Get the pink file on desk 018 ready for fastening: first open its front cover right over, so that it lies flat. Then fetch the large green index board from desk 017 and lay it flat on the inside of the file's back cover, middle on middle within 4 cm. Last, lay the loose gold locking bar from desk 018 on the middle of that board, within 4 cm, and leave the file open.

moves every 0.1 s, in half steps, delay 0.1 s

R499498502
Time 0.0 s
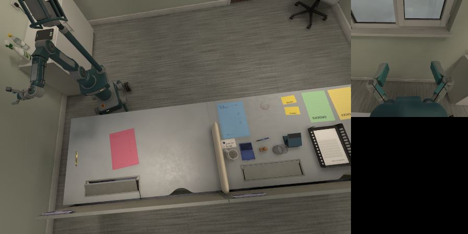C573 R205740361402514487486495599070

B500502499
B500508498
R499496502 B499517496
B499526493
B498533491
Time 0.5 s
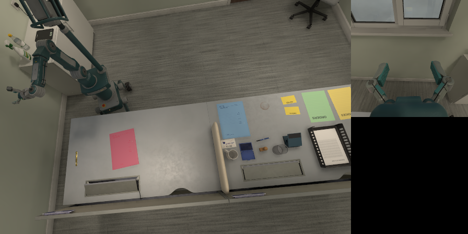C573 R207740363402515488487495599070

B498540489
B498546487
B498553486
B498558484
B498562483
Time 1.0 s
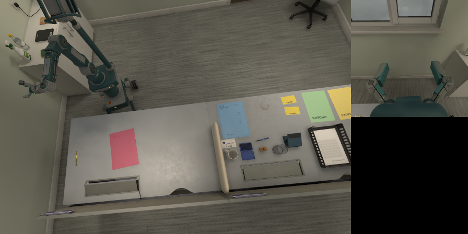C573 R226740374401515492491495599070

B498565482
B497568481
B497570481
B497571481
B498571481
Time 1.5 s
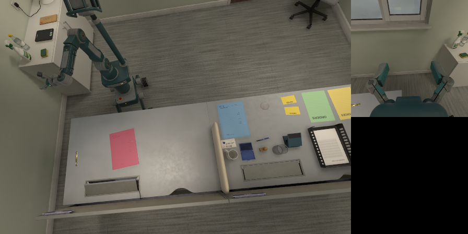C573 R254740389401514499498495600070

B498570480
B498567481
B497564482
B497560484
B498555485
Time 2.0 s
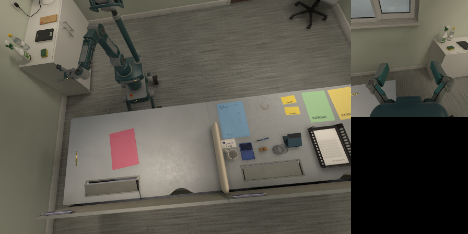C573 R283740403401514506505495600070

B498550486
B498544488
B498537490
B499529492
B499521494
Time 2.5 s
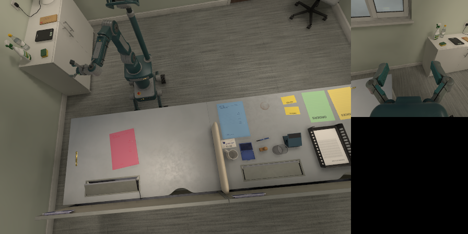C573 R303740410402514510510495599070

B500513496
hold
hold
hold
hold
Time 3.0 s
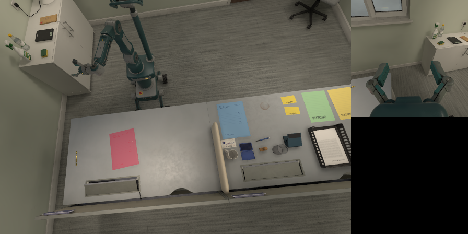C573 R306740411402514511511495599070

hold
hold
hold
hold
hold
hold
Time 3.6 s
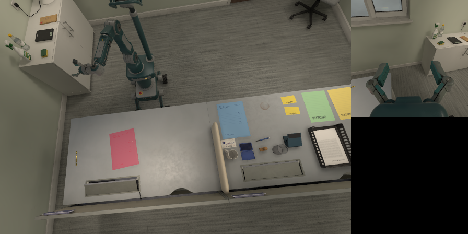C573 R306740411402514511511495599070

R498500500498500500500
R498502496496498500500
R498506490494496498500
R496510486490496498500
R497514482486496498500
R497518478484494498500
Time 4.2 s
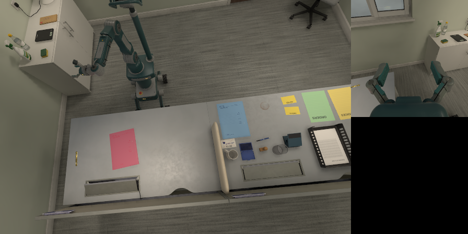C573 R306742409402516509509500600070

R497522474482494495500
R495528470478494495500
R495530466474492493500
R497534464472492491500
R497538460470492489500
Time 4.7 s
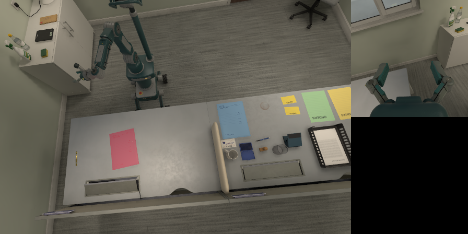C573 R305749401402521500503518598070

R499542458466492487500
R499544456464492487500
R501550454462492483500
R503554452461494479500
R507556450459496477500
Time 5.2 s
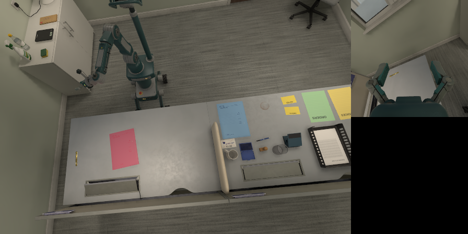C573 R305762389406530485501548588070

R510560448457496475500
R509562450455498473500
R513566450453500469500
R515568450453502465500
R519568453453504461500
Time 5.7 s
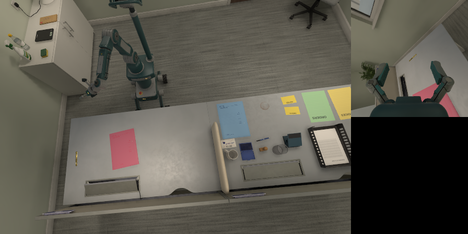C573 R308779374416543468516577562070

R521568455453506457500
R525570455453508455500
R527570457455512453500
R529570459455514449500
R531568461456516447500
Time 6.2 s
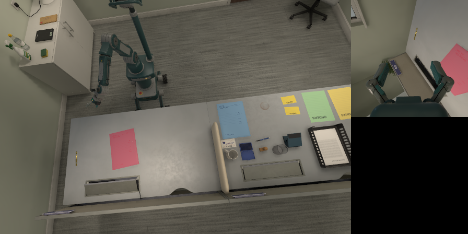C573 R315799361433557452553582523070

R533566465458518445500
R535564467462520441500
R535562469462522439500
R535558471464524439500
R537558473468524437500
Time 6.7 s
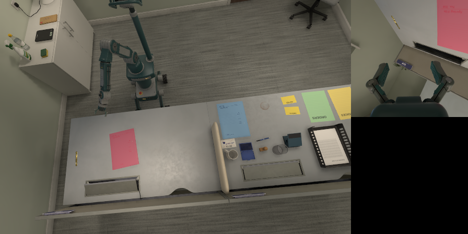C573 R324817350456565439588544484070

R537554477470526435500
R535550479472528435500
R535548481474528435500
R534544485478526435500
R532540487480528437500
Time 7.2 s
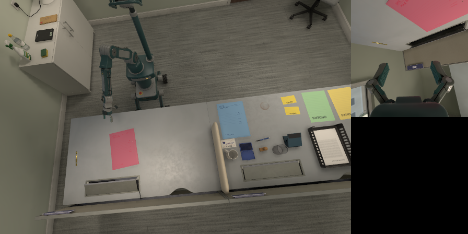C573 R334833343480567429588481457070

R530538487482528437500
R528534489484526438500
R526530491486524438500
R526528493488524440500
R524524495490524442500
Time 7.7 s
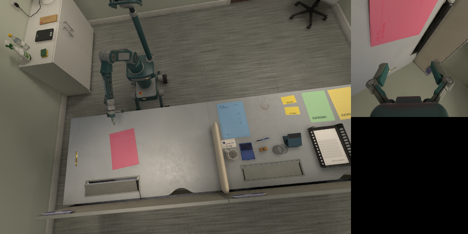C573 R342844339501561420543428445070

R520520495492522446500
R516518494494520448500
R516518496493520450500
R514514498493518454500
R512512500495516456500
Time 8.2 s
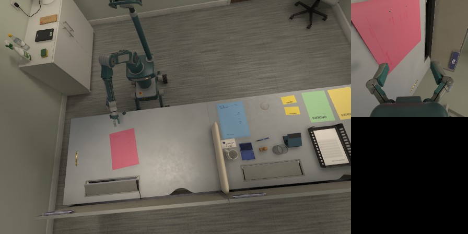C573 R347849337511553416496416446070

R510510500495514460500
R508508500497512464500
R506508500497512466500
R506506500497510470500
R506504502499508474500
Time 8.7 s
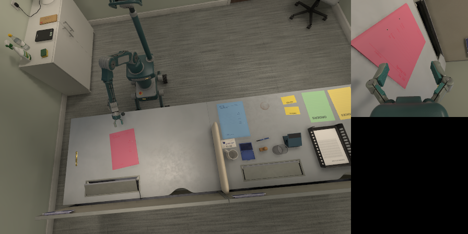C573 R350853337518545412458423452070

R504502502499508478500
R502502502499506482500
R502500500498504486500
R502498500498504490500
R502498502500502494500
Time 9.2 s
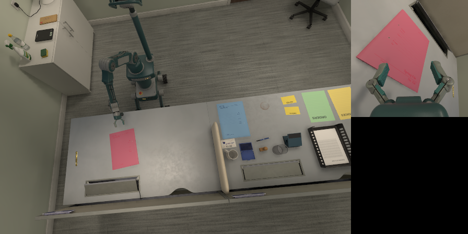C573 R351855337521540411441432456070

hold
hold
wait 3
R500494502
hold
hold
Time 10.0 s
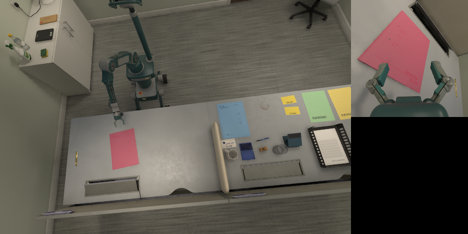C573 R351854337521539411439434456070

hold
R491514478499490520460
R481534453501480538460
R480544445501478546460
R479546449501478546463
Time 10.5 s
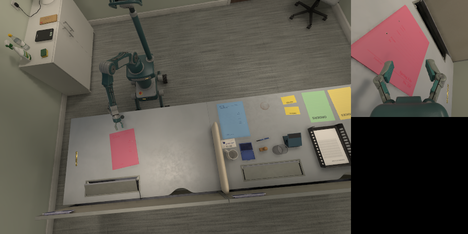C573 R349860330522544413456424451048

R483552453501476546500
R483558459501476546500
R489562472501476546500
R493564482501478544500
R496554492501488528500
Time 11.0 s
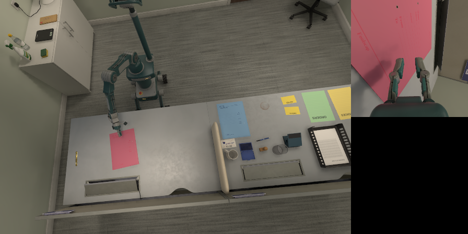C573 R345876319520553418503416446020

R498536500500496510500
R500518504
R500506506
R497504518
R493502534502500500500
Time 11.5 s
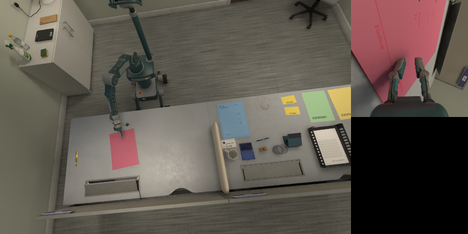C573 R344883319518554418512416447019

R488500560504500500500
R486498580504500500500
R483496588504500500500
R481498589504500500500
R481498589504500500500
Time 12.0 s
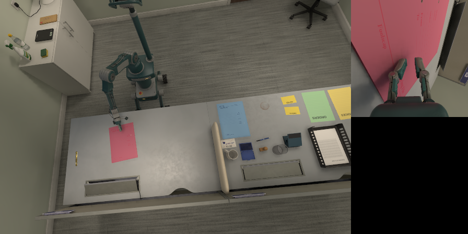C573 R340883337518557420512418445019

R481498589504500500500
R483498590504500500500
R483498588504500500500
R483498588506500502500
R484498586
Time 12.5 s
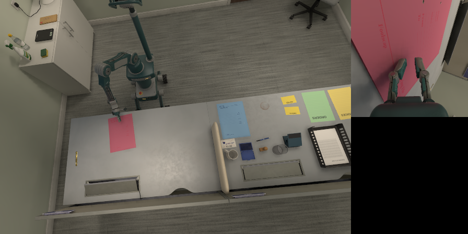C573 R335883360517560422513420442019

R488498568504500500500
R493498544
R495498522
hold
R500498502
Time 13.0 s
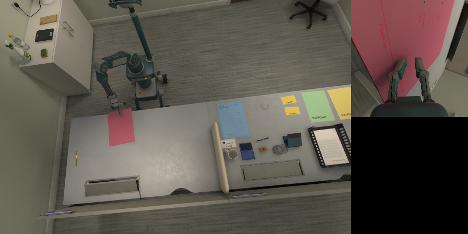C573 R332884373517562423513421440019

hold
R500494502
R500486506
R498476514
R497474536500504500500
